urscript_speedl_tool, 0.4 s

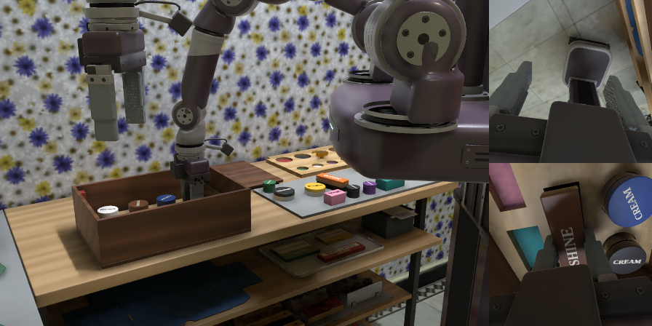R -126 438 1086, -1 100 0, -51 -1 86, 35. L -170 145 669, 0 100 0, 14 0 99, 94. Camera 484, 0 29 96, 100 1 0

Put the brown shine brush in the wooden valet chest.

speedl(in_tool([0.000, 0.001, 0.009, 0.00, 0.00, 0.00]), a=5) # right
rq_move(198) # right
speedl(in_tool([0.000, 0.000, 0.000, 0.00, 0.00, 0.00]), a=5) # left
rq_move(0) # left
